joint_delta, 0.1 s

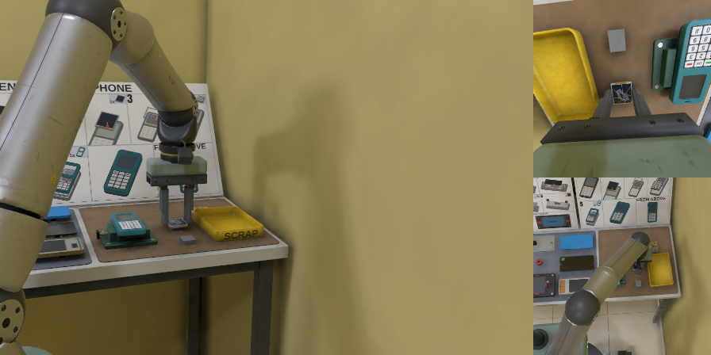R joints -45 29 8 90 -4 61 -35, 385 428 23, 0 0 -100, -100 1 0, 35. Torso joints 327. Camera 95 -636 369, 40 89 -23, 91 -40 5

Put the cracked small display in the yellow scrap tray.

R504497501480501522496490
